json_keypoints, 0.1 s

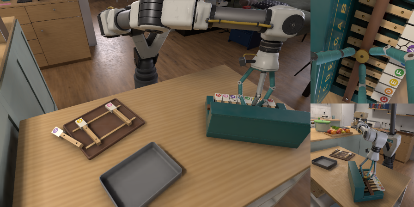R 689 157 74, 16 -10 -98, -70 69 -18, 33, tips 0 -23 200, 19 11 199, -20 12 200. Base. Camera 1036 -367 536, -70 29 -65, 39 92 0
{"arm": {"points": [670.2, 169.7, 192.0, 707.7, 139.1, 79.0, 670.8, 175.7, 69.2], "thumb": [0.0, -22.8, 199.5], "index": [19.5, 11.5, 199.4], "middle": [-19.8, 11.6, 200.1]}, "base": [0.0, 0.0, 0.000]}

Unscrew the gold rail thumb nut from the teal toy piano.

{"arm": {"points": [670.2, 169.5, 190.9, 690.7, 130.1, 76.3, 687.3, 182.6, 69.9], "thumb": [0.0, -22.9, 199.5], "index": [19.1, 11.5, 199.4], "middle": [-20.0, 11.6, 200.0]}}
